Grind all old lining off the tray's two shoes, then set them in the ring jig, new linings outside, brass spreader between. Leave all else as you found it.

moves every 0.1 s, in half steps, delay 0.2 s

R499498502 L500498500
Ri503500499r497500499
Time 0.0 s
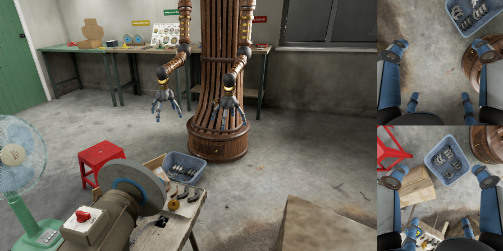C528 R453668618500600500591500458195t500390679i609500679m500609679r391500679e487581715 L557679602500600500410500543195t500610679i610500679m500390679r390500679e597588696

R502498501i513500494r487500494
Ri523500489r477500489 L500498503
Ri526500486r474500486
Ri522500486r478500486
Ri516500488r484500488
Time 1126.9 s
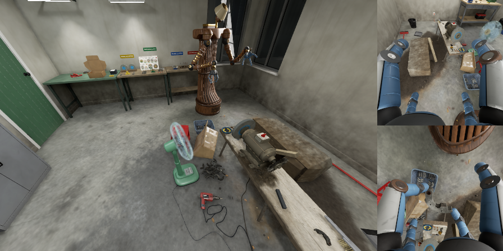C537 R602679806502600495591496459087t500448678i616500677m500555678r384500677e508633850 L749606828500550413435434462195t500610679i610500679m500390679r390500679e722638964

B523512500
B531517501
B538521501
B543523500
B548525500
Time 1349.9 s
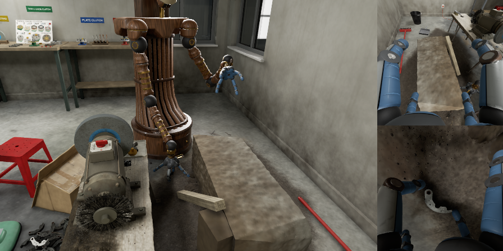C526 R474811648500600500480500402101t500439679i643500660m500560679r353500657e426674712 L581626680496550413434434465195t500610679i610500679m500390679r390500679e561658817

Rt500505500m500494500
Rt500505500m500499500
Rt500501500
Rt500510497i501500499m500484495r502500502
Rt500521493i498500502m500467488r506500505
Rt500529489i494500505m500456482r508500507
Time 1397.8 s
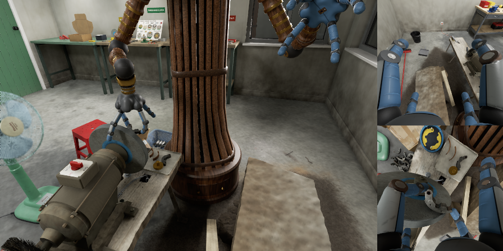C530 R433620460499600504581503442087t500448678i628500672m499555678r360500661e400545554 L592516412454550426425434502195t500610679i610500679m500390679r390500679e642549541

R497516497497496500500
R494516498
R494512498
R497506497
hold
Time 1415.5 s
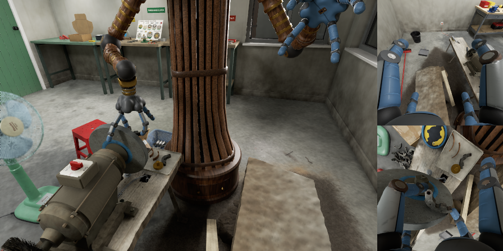C530 R432623460497600498583501444087t500447678i628500672m499554678r360500661e391538553 L592516412454550426425434502195t500610679i610500679m500390679r390500679e642549541

hold
hold
hold
hold
hold
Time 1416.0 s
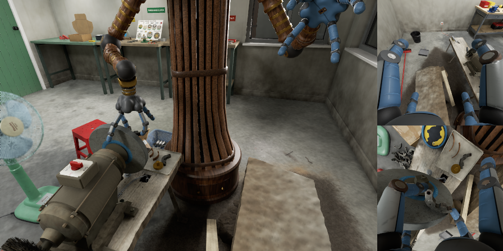C530 R432623460497600498583501444087t500447678i628500672m499554678r360500661e391538553 L592516412454550426425434502195t500610679i610500679m500390679r390500679e642549541

hold
hold
hold
R499504494
R498506490
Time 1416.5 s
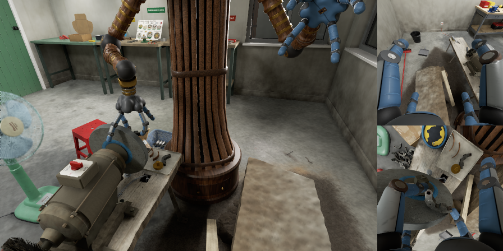C530 R432623460497600498583501444087t500447678i628500672m499554678r360500661e391538553 L592516412454550426425434502195t500610679i610500679m500390679r390500679e642549541

R499504489
R499502492
R501502493
hold
hold
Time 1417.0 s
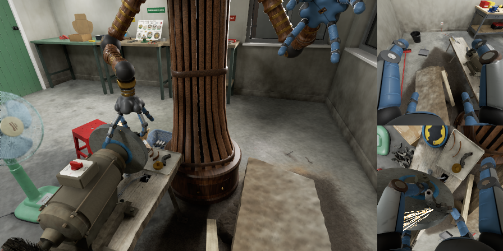C530 R431623458497600499583501444087t500447678i628500672m501554678r360500661e392539551 L592516412454550426425434502195t500610679i610500679m500390679r390500679e642549541

hold
hold
hold
hold
hold
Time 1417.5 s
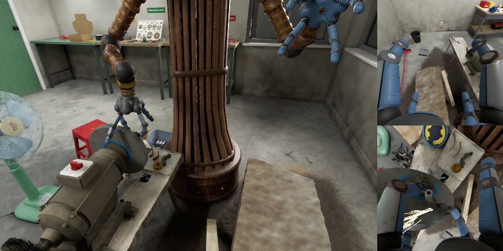C530 R431623458497600499583501444087t500447678i628500672m502554678r360500661e392539551 L592516412454550426425434502195t500610679i610500679m500390679r390500679e642549541

hold
hold
hold
hold
R502500494503500500500
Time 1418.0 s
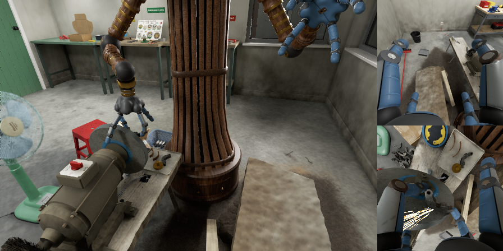C530 R431623458497600499583501444087t500447678i628500672m502554678r360500661e392539551 L592516412454550426425434502195t500610679i610500679m500390679r390500679e642549541

hold
hold
R501500496500500500500
hold
hold
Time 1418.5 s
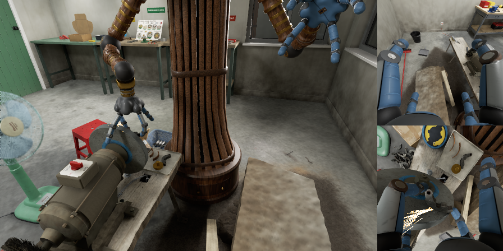C530 R431623458498600501583502444087t500447678i628500672m502554678r360500661e392539550 L592516412454550426425434502195t500610679i610500679m500390679r390500679e642549541

hold
hold
hold
hold
hold
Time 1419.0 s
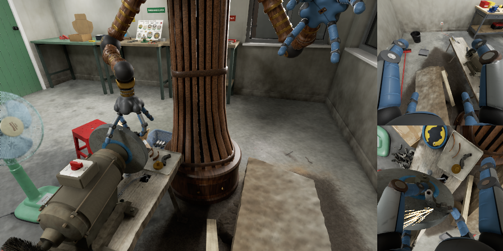C530 R430623458498600501583502444087t500447678i628500672m502554678r360500661e392539550 L592516412454550426425434502195t500610679i610500679m500390679r390500679e642549541

hold
hold
hold
hold
R502502494500500500500
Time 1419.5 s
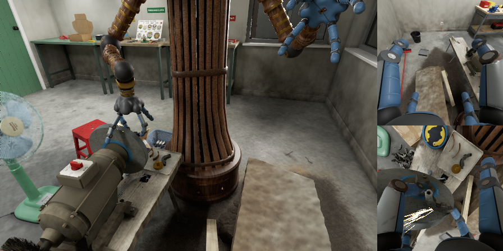C530 R431623458498600501583502444087t500447678i628500672m502554678r360500661e392539550 L592516412454550426425434502195t500610679i610500679m500390679r390500679e642549541

R502502494503500500500
hold
R502500494
hold
hold
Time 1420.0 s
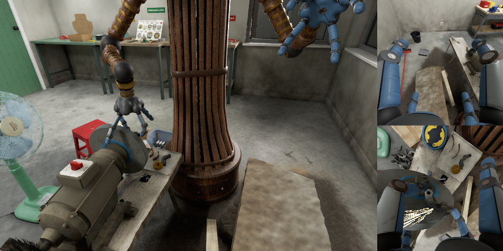C530 R431623458498600502583503444087t500447678i628500672m502554678r360500661e392539549 L592516412454550426425434502195t500610679i610500679m500390679r390500679e642549541

R502502494
hold
hold
hold
hold
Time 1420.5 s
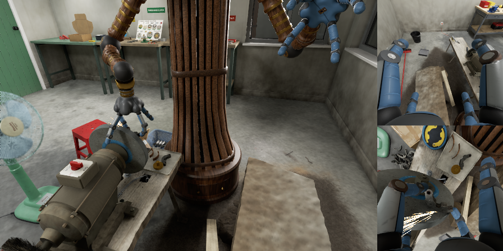C530 R431623458498600502583503444087t500447678i628500672m502554678r360500661e392539549 L592516412454550426425434502195t500610679i610500679m500390679r390500679e642549541

hold
hold
hold
hold
hold
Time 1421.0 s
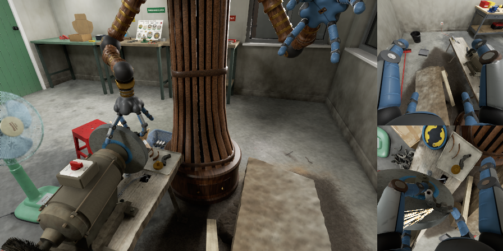C530 R431623458498600502583503444087t500447678i628500672m503554678r360500661e392539549 L592516412454550426425434502195t500610679i610500679m500390679r390500679e642549541

R502500494500500500500
hold
hold
hold
hold
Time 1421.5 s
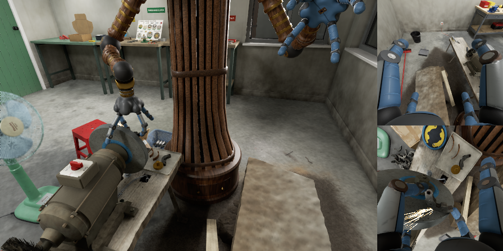C530 R431623458498600503583503444087t500447678i628500672m503554678r360500661e392539549 L592516412454550426425434502195t500610679i610500679m500390679r390500679e642549541

hold
hold
hold
hold
hold
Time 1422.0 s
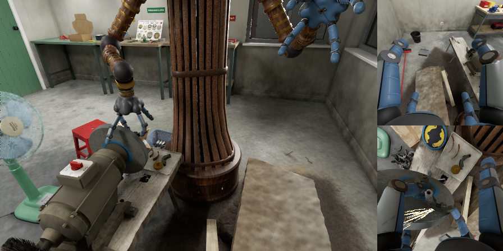C530 R431623458498600503583503444087t500447678i628500672m503554678r360500661e392540549 L592516412454550426425434502195t500610679i610500679m500390679r390500679e642549541

hold
hold
R502504504494498501500
R507502511492498501500
R514492511493500502500
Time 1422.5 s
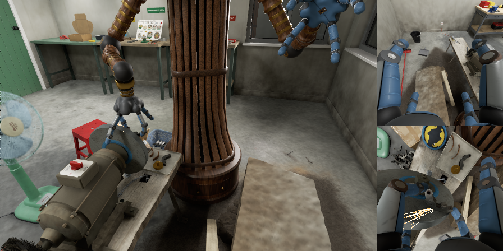C530 R431623458498600501583502444087t500447678i628500672m502554678r360500661e392539550 L592516412454550426425434502195t500610679i610500679m500390679r390500679e642549541

R521482507
R517486501
hold
hold
hold
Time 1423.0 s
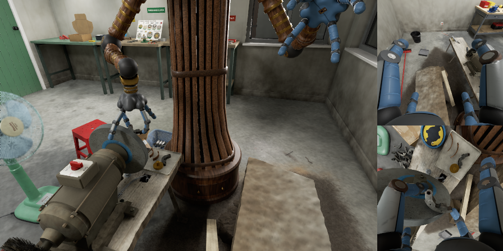C530 R434620460497600498583501444087t500447678i628500672m500554678r360500661e392539552 L592516412454550426425434502195t500610679i610500679m500390679r390500679e642549541

hold
hold
hold
hold
hold
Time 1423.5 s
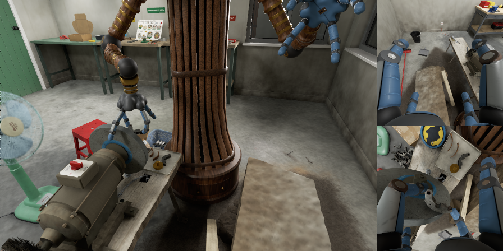C530 R434621460497600498583501444087t500447678i628500672m500554678r360500661e392539552 L592516412454550426425434502195t500610679i610500679m500390679r390500679e642549541

hold
hold
hold
hold
hold
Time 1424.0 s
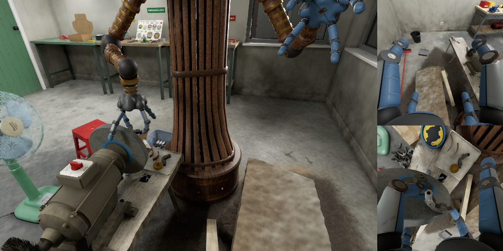C530 R434621460497600498583501444087t500447678i628500672m500554678r360500661e392539552 L592516412454550426425434502195t500610679i610500679m500390679r390500679e642549541

hold
hold
hold
hold
hold
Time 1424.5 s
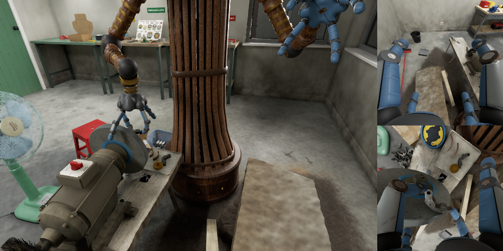C530 R434621460497600498583501444087t500447678i628500672m500554678r360500661e392539552 L592516412454550426425434502195t500610679i610500679m500390679r390500679e642549541

hold
hold
hold
hold
hold
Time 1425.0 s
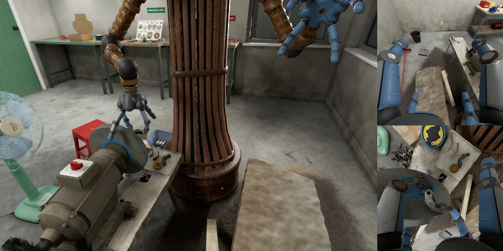C530 R434621460497600498583501444087t500447678i628500672m500554678r360500661e392539552 L592516412454550426425434502195t500610679i610500679m500390679r390500679e642549541

hold
hold
hold
hold
hold
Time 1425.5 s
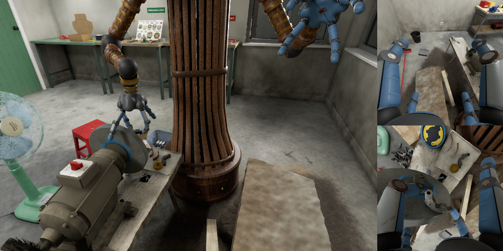C530 R434621460497600498583501444087t500447678i628500672m500554678r360500661e392539552 L592516412454550426425434502195t500610679i610500679m500390679r390500679e642549541

hold
hold
hold
hold
hold
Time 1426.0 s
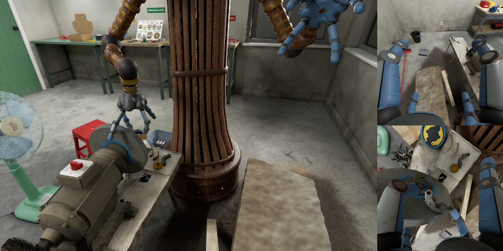C530 R434621460497600498583501444087t500447678i628500672m500554678r360500661e392539552 L592516412454550426425434502195t500610679i610500679m500390679r390500679e642549541

hold
hold
hold
hold
hold
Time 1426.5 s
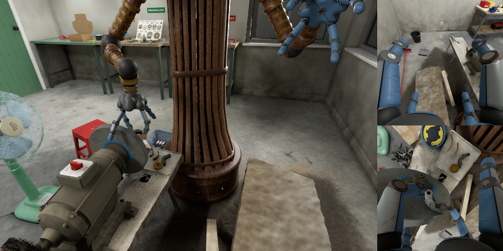C530 R434621460497600498583501444087t500447678i628500672m500554678r360500661e392539552 L592516412454550426425434502195t500610679i610500679m500390679r390500679e642549541

hold
hold
hold
hold
hold
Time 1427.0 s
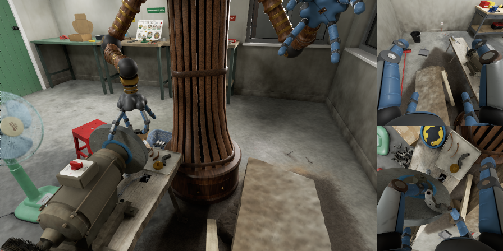C530 R434621460497600498583501444087t500447678i628500672m500554678r360500661e392539552 L592516412454550426425434502195t500610679i610500679m500390679r390500679e642549541

hold
hold
hold
hold
hold
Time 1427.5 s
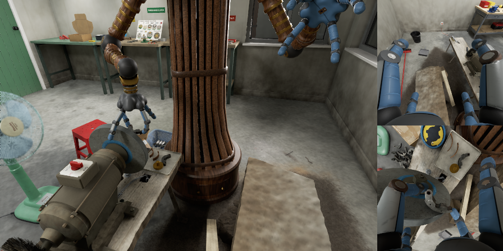C530 R434621460497600498583501444087t500447678i628500672m500554678r360500661e392539552 L592516412454550426425434502195t500610679i610500679m500390679r390500679e642549541

hold
hold
hold
hold
hold
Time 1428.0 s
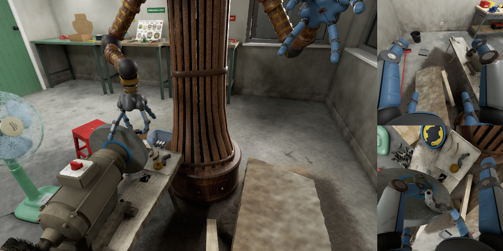C530 R434621460497600498583501444087t500447678i628500672m500554678r360500661e392539552 L592516412454550426425434502195t500610679i610500679m500390679r390500679e642549541

hold
hold
hold
hold
hold
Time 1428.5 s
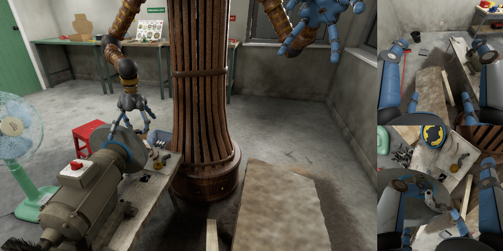C530 R434621460497600498583501444087t500447678i628500672m500554678r360500661e392539552 L592516412454550426425434502195t500610679i610500679m500390679r390500679e642549541

hold
hold
hold
hold
hold
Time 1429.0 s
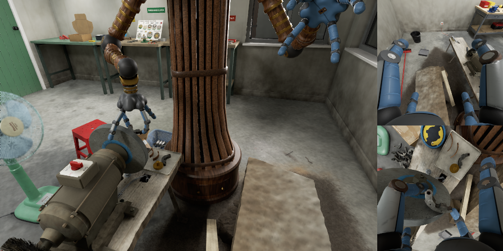C530 R434621460497600498583501444087t500447678i628500672m500554678r360500661e392539552 L592516412454550426425434502195t500610679i610500679m500390679r390500679e642549541

hold
hold
hold
hold
hold
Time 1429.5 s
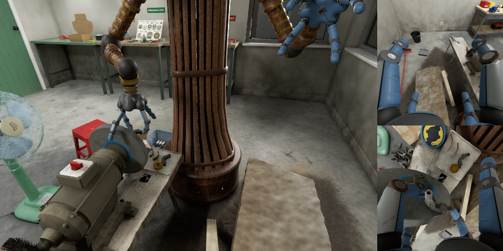C530 R434621460497600498583501444087t500447678i628500672m500554678r360500661e392539552 L592516412454550426425434502195t500610679i610500679m500390679r390500679e642549541

hold
hold
hold
R525474498
R539446493497496500500
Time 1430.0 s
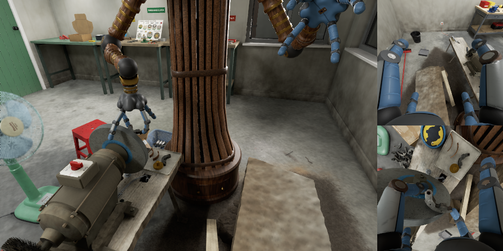C530 R434621460497600498583501444087t500447678i628500672m500554678r360500661e392539552 L592516412454550426425434502195t500610679i610500679m500390679r390500679e642549541

R498434483504480498500e468476479
R441434474517464496500
R406440464523458491500
R400450451523460488500
R421472429519472490500
